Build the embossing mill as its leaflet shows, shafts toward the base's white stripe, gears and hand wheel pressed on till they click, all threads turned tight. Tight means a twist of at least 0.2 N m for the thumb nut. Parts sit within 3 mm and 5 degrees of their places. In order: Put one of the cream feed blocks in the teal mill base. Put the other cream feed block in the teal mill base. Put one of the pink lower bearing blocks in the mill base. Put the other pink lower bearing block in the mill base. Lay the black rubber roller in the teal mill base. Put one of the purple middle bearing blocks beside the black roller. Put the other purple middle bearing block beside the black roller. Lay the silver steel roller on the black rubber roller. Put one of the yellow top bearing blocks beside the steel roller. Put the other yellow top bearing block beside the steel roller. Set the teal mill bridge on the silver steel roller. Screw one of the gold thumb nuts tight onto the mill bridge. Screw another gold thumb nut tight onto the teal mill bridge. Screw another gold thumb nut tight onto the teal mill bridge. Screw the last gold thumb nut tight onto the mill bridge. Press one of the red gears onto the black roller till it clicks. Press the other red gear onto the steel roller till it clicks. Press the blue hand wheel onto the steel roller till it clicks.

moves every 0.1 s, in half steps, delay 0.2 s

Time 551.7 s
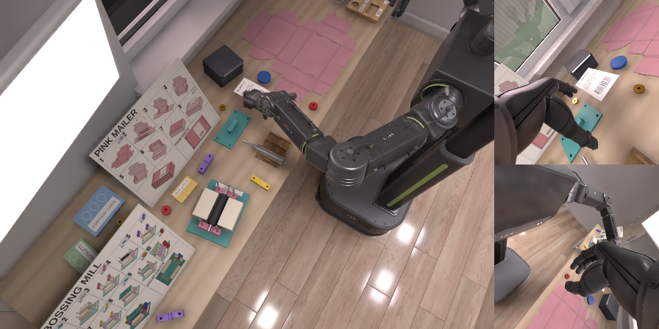C567 R620702469500600500459500409022t513522605i520557606m505557605r492534556l482533550e685673535 L512763414499600507566505425081t512510603i520411604m506411605r492466555l482467550e567699334

L458512450518442501500
L458512450518442501500
L458510450518442501500
L459512452518442501500
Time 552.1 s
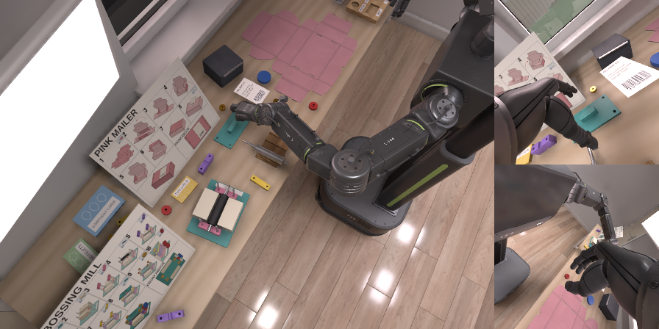C567 R620702469500600500459500409022t513522605i520557606m505557605r492534556l482533550e685673535 L503765406496599516588511454081t512510603i520411604m506411606r492466555l482467550e569702331

L459512452518442501500
L459512452518442501500
L460510454519444503500
L460512454519444503500
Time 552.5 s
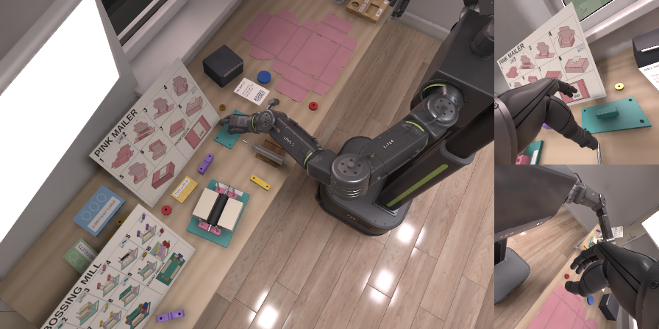C567 R620702469500600500459500409022t513522605i520557606m505557605r492534556l482533550e685673535 L495767398488596524598515489081t512510603i520411604m506411606r492466555l482467550e570705329

L461512453518442501500e487504516
L461512451518442501500
L460510454518442501500
L460512454518442501500
